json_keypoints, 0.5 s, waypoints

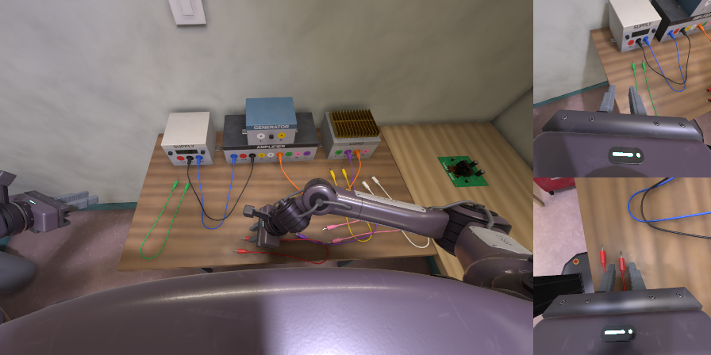R 313 29 835, 6 50 -86, 99 -12 0, 24. L 388 453 987, 65 -31 -70, -42 -91 1, 24. Base. Camera 122 -2 1477, 53 -3 -85, -6 -100 0
{"right": {"points": [305.4, -31.0, 939.0, 290.9, 31.5, 835.2, 334.8, 26.0, 835.2]}, "left": {"points": [310.0, 489.8, 1070.1, 378.4, 432.8, 986.7, 397.1, 472.9, 986.4]}, "base": [0.0, 0.0, 0.000]}

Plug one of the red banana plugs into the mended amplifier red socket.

{"right": {"points": [306.4, -22.9, 900.0, 290.9, 39.0, 796.0, 334.9, 34.2, 796.0]}, "left": {"points": [310.0, 490.0, 1070.0, 378.4, 432.9, 986.6, 397.1, 473.0, 986.3]}, "base": [0.2, 0.0, 0.000]}
